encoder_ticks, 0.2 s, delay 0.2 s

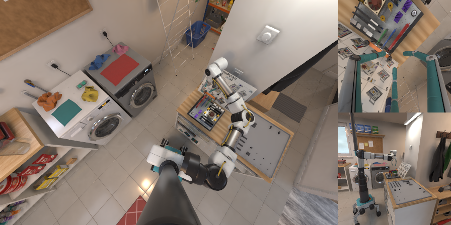R joints 83 22 -72 80 79 -103 -23, 673 -86 197, 1 0 -100, 19 98 0, 59, tips 0 -36 199, 31 18 199, -31 18 200. Torso joints 425. Base. Camera 38 15 1064, 33 14 -93, 37 -93 0
2991,2294,1224,2956,2952,877,1786,59,0,-36,199,31,18,199,-31,18,200,425,0,0,2048

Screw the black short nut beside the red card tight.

3036,2347,1185,3120,3042,879,1916,60,0,-37,200,31,18,199,-31,18,200,424,0,0,2048
